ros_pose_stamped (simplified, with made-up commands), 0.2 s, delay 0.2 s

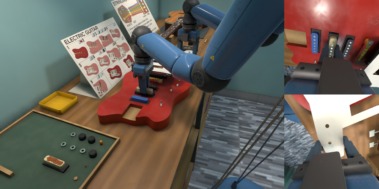R 547 -196 125, 0 0 -100, 98 18 0, 69. L 533 125 76, 0 0 -100, 37 -93 0, 19. Base. Camera 8 630 529, 61 -57 -55, -70 -71 -4
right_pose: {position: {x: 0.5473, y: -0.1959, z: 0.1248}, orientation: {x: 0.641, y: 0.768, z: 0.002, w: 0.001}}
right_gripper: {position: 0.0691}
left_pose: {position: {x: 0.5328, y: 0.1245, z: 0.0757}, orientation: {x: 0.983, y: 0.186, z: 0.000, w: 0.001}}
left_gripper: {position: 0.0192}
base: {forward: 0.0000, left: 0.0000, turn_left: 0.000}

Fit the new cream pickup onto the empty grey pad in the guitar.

right_pose: {position: {x: 0.5472, y: -0.1957, z: 0.1252}, orientation: {x: 0.641, y: 0.768, z: 0.004, w: 0.000}}
right_gripper: {position: 0.0592}
left_pose: {position: {x: 0.5324, y: 0.1236, z: 0.0676}, orientation: {x: 0.983, y: 0.186, z: 0.000, w: 0.001}}
left_gripper: {position: 0.0002}
base: {forward: 0.0000, left: -0.0001, turn_left: 0.000}
